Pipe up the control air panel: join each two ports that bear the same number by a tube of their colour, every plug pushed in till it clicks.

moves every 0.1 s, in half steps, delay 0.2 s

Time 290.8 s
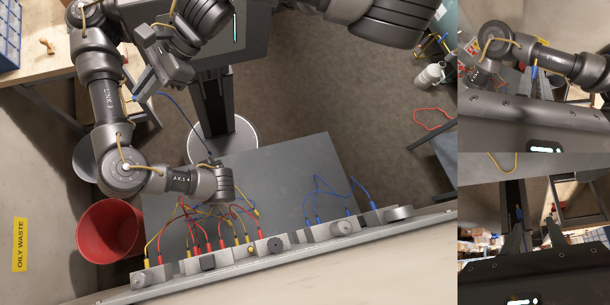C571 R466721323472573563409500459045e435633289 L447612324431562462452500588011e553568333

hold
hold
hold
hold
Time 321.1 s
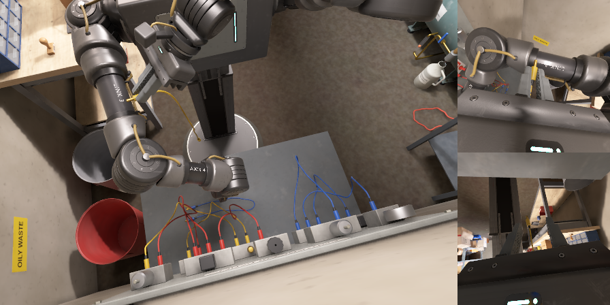C571 R467721325462573557417500444045e445630292 L447612324431561462452500588011e555562337

R502500501
hold
hold
hold
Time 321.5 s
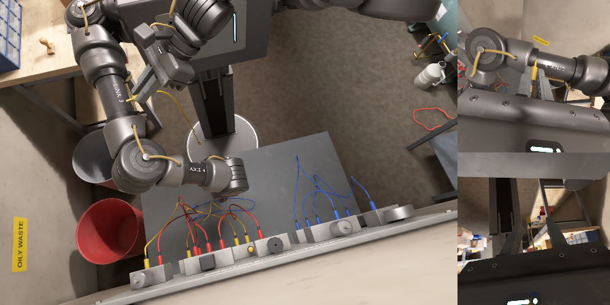C571 R467721325462573557417500444045e445630292 L447612324431562462452500588011e555562337

hold
hold
hold
hold
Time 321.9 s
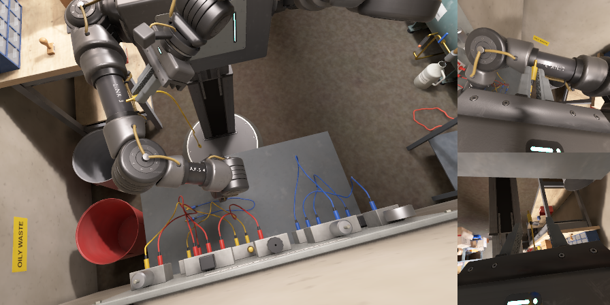C571 R467721325462573557417500444045e445630292 L446612324431562462452500588011e555562337

hold
hold
hold
hold
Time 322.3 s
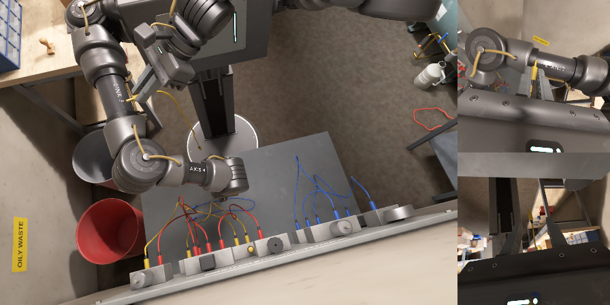C571 R467721325462573557417500444045e445630292 L447612324431562462452500588011e555562337

hold
hold
hold
hold
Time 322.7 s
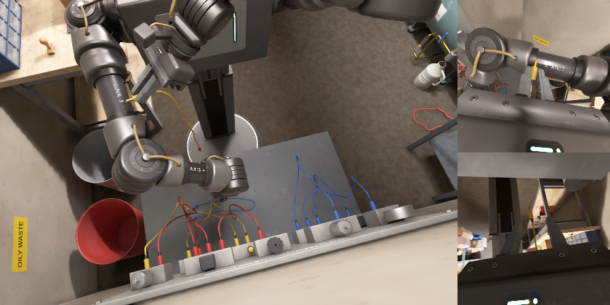C571 R467721325462573557417500444045e445630292 L447612324431562462452500588011e555562337

hold
hold
hold
hold
